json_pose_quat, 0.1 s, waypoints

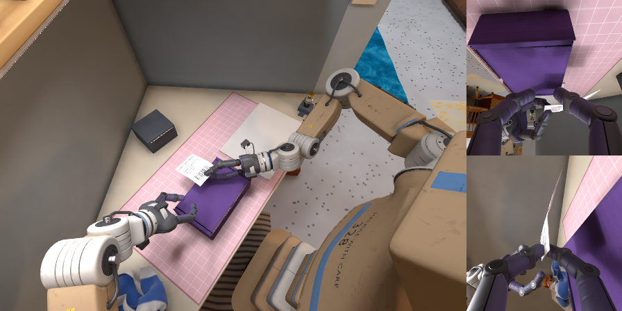R 479 -34 133, 70 70 -13, -12 -7 -99, 0, tips 0 -6 145, 0 6 146. L 478 72 137, 1 -66 -75, 100 1 1, 22, tips 0 20 146, 0 -19 147. Base. Camera 256 164 730, 29 -42 -86, -82 -57 0
{"right": {"position": [0.479, -0.034, 0.133], "rotation": [0.615, -0.690, 0.299, -0.239], "gripper": 0.000, "thumb": [0.000, -0.006, 0.145], "index": [0.000, 0.006, 0.146]}, "left": {"position": [0.478, 0.072, 0.137], "rotation": [0.255, 0.660, 0.662, -0.247], "gripper": 0.022, "thumb": [0.000, 0.020, 0.146], "index": [0.000, -0.019, 0.147]}, "base": [0.000, 0.000, 0.000]}

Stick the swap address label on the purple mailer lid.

{"right": {"position": [0.413, -0.017, 0.131], "rotation": [0.632, -0.688, 0.282, -0.220], "thumb": [0.000, 0.001, 0.142], "index": [0.000, -0.008, 0.140]}, "left": {"position": [0.478, 0.072, 0.136], "index": [0.000, -0.019, 0.146]}}
